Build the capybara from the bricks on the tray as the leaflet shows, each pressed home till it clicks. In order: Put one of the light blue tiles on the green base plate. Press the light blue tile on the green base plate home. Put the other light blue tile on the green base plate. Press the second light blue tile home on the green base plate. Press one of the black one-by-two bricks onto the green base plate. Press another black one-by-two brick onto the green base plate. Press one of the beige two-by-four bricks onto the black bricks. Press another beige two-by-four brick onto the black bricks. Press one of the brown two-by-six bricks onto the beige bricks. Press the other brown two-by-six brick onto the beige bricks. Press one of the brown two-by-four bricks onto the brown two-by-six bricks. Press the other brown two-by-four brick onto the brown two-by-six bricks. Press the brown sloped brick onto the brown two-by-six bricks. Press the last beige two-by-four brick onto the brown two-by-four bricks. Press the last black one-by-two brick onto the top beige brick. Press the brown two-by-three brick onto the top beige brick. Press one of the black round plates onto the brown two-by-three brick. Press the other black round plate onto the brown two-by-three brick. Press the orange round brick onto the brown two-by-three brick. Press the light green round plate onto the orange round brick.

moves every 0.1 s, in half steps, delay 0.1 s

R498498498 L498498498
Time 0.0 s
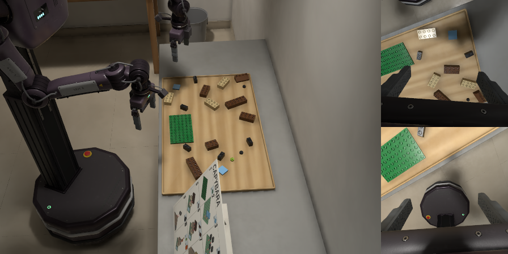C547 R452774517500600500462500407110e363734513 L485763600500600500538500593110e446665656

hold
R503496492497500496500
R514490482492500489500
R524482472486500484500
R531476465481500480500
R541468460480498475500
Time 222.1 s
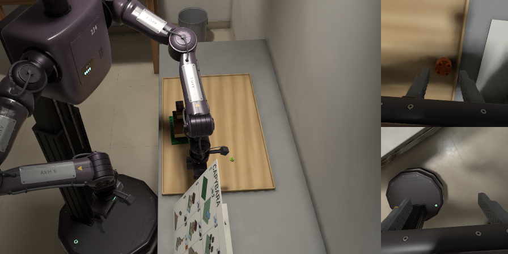C547 R430793424500600500462500407110e371695390 L501810471500600500504500400048e488705534

hold
L498500504
L498510504
L498522504
L498526504
L498522504
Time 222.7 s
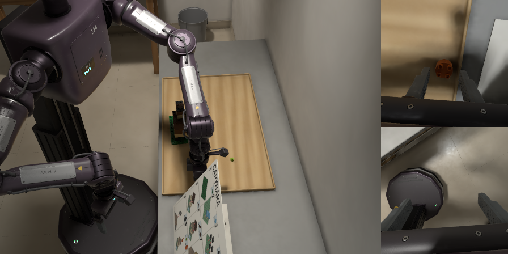C547 R430793424500600500462500407110e371695390 L501814471500600500504500400048e487707533

L498516502
L498510502
L498506504
L498500504
hold
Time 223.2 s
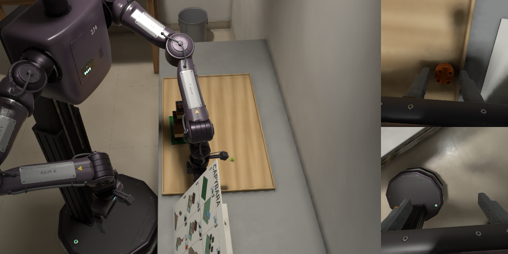C547 R430793424500600500462500407110e371695390 L501817471500600500504500400048e485709532

L498498504498500500460
L500498504500500500460
L500498502500500500460
hold
L498498504500500500466
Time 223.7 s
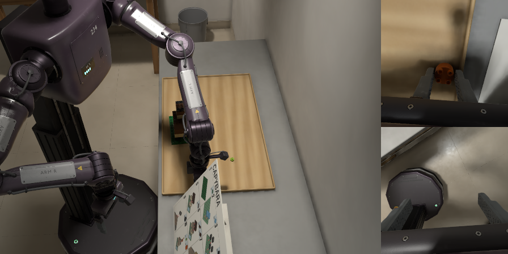C547 R430793424500600500462500407110e371695390 L501817471500600500504500400031e485709533

hold
L498498502
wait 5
L495482516
L491464532
L488450556500498500500
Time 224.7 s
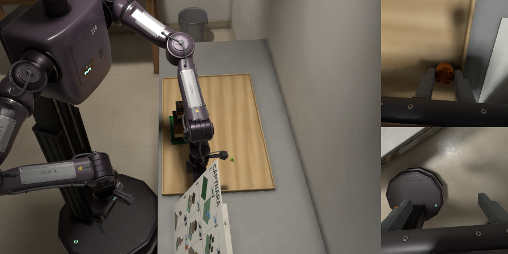C547 R430793424500600500462500407110e371695390 L500815473500600500504500400030e489707537

L483442577
L479440587500496500500
L477444591500494502500
L477446593500494502500
L477448593500494500500
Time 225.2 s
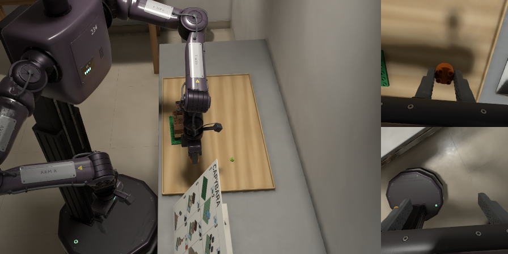C547 R430793425500600500462500407110e371695390 L496799495500600500507500400030e498698564

L475450593500494500500
L476452595502494502500e495470590
L478454597502494502500e487470593
L478458599500494500500e478472595
L476462599500494500500e470472595
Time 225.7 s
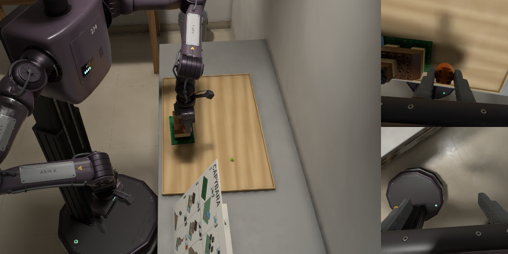C547 R430793425500600500462500407110e371694390 L489786521500600500513500401030e495690592

L476466599502494502500
L478474595502494502500
L479488583500494500500
L484506559500494500500
L491518534
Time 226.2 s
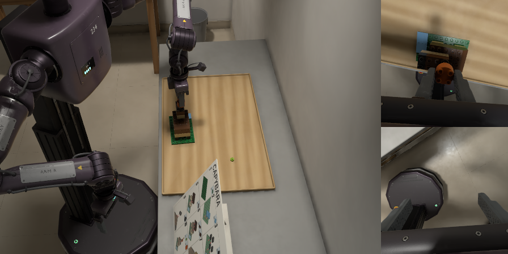C547 R430793425500600500462500407110e371695390 L484779545500600500519500402030e483686616

L497514514
hold
L498500500
hold
hold
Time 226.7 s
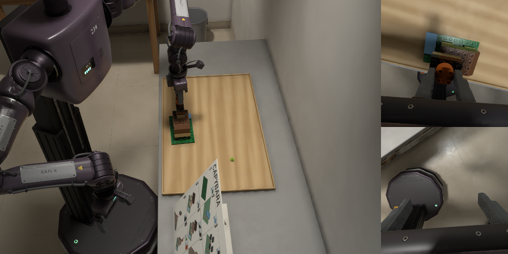C547 R430793425500600500462500407110e371695390 L483782548500600500520500402030e482687617

hold
hold
L498500500
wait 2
L498506500
L498514500
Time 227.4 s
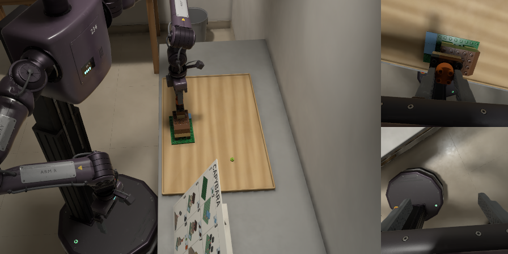C547 R430793425500600500462500407110e371695390 L483782548500600500520500402030e482687617

L500516498
L500516498
L498510502
hold
L496500502
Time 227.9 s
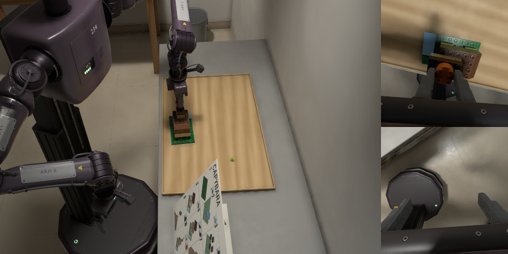C547 R430793425500600500462500407110e371695390 L483786548500600500520500402030e482688616

L496500500
L498500498
hold
L500500498
L502500500
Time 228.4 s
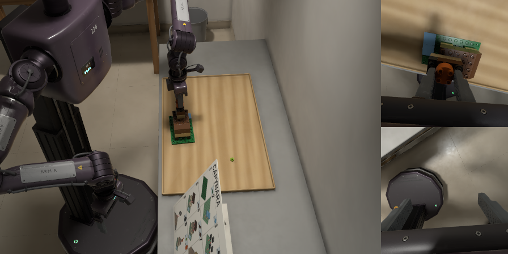C547 R430793425500600500462500407110e371695390 L483786548500600500520500402030e483688615

L500500500
L498500500
L498506500
L498510500
L498514500
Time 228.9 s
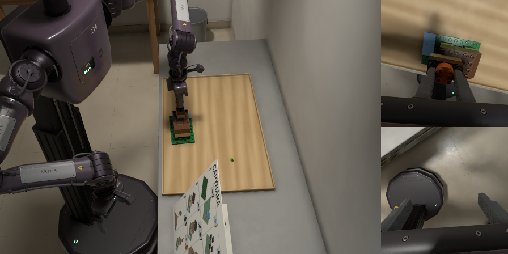C547 R430793425500600500462500407110e371695390 L483786548500600500520500402030e483689615

L498514500
L498514500
L498512500
L498506500
L498500500
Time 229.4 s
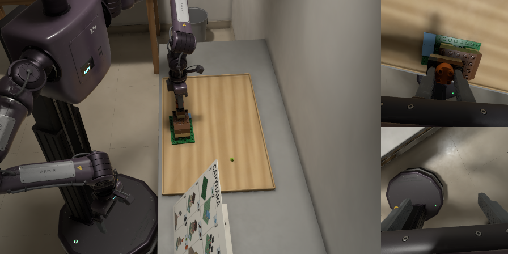C547 R430793425500600500462500407110e372695390 L483787548500600500520500402031e483689615

L498498500
hold
hold
hold
L498498502500500500510
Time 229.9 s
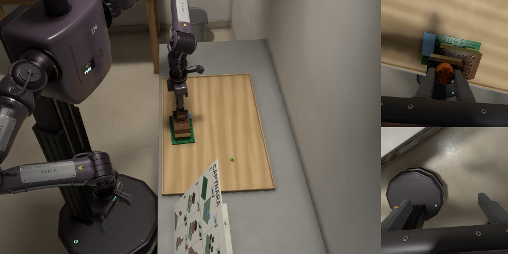C547 R430793425500600500462500407110e371695390 L483787547500600500520500402030e483689615

L498498502500500500509
hold
hold
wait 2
L498496500
L502478500
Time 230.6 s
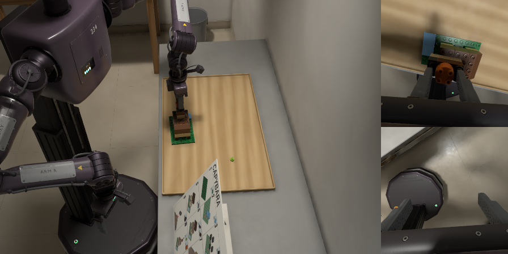C547 R430793425500600500462500407110e371695390 L483787548500600500520500402039e483689615

L508462492500500500474
L533470467
L558490442e546490440
L571510431
L575526429
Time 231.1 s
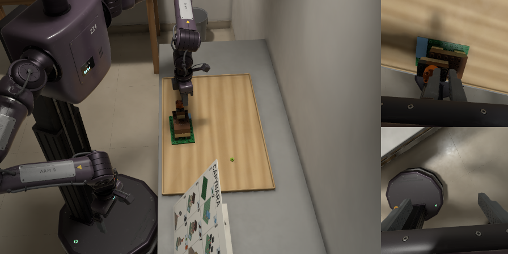C547 R430793425500600500462500407110e371695390 L493782538500600500520500402013e490687604

L571534431
L569538431
L568542433
L568544435
L568548435
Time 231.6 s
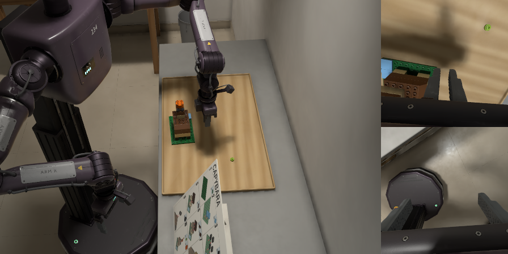C547 R430793425500600500462500407110e371695390 L513792519499600501520501402013e498693581

L566552439e504526404
L560552446e496528404
L550550452e489532408
L535542469
L521532483
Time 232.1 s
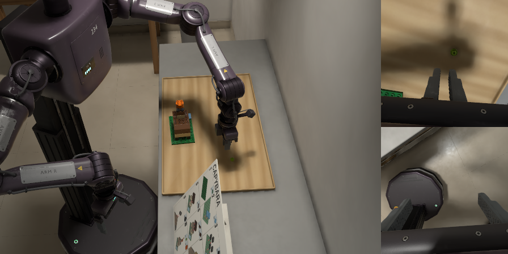C547 R430793424500600500462500407110e371695390 L529807502499600500520501402013e497701557

L510516496
hold
hold
L498500504
L500502504
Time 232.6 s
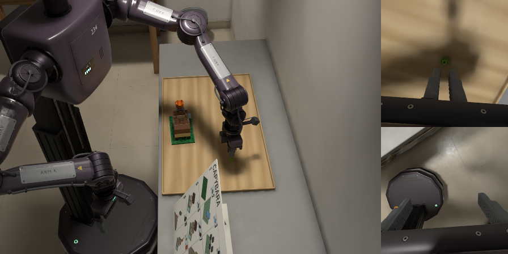C547 R430793425500600500462500407110e371695390 L531810501500600500520500402013e496703554

L506512506
L512524506
L508526506
L500522504
L498518504
